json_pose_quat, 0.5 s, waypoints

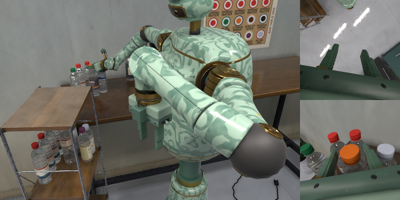R 375 -801 1269, 61 -75 -25, -77 -64 1, 56. L 252 288 1429, -1 1 -100, -47 88 1, 50. Base. Camera 379 815 1839, -21 -86 -47, -97 25 -3
{"right": {"position": [0.375, -0.801, 1.269], "rotation": [0.265, 0.715, -0.334, 0.553], "gripper": 0.056}, "left": {"position": [0.252, 0.288, 1.429], "rotation": [0.004, 0.243, -0.970, -0.005], "gripper": 0.050}, "base": [0.000, 0.000, 0.000]}

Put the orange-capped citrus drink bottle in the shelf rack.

{"right": {"position": [0.380, -0.805, 1.267], "rotation": [0.265, 0.715, -0.333, 0.554], "gripper": 0.031}, "left": {"position": [0.252, 0.289, 1.429], "rotation": [0.005, 0.244, -0.970, -0.004]}}
